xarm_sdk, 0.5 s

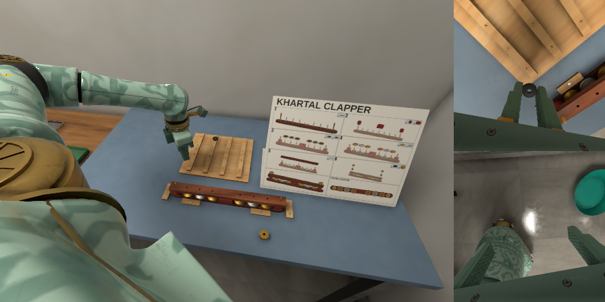R 47 -493 764, -1 0 -100, -72 -69 1, 110. L 361 478 909, 1 1 -100, -38 -93 -1, 21. Base. Head 43 46. Camera 116 55 1402, 51 48 -72, 68 -73 0
right.set_servo_cartesian([47.4, -492.5, 764.3, 179.6, 0.4, -46.2])
right.set_gripper_position(850)
left.set_servo_cartesian([361.1, 477.9, 908.9, -179.3, -0.2, -22.1])
left.set_gripper_position(162)
base.move(0.0, 0.0, 0.0)
head.move(43.1, 45.7)

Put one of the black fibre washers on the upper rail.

right.set_servo_cartesian([47.4, -492.6, 764.3, 179.7, 0.5, -46.2])
left.set_servo_cartesian([304.2, 443.8, 917.6, -179.7, 0.2, -44.2])
left.set_gripper_position(2)
head.move(43.0, 45.7)
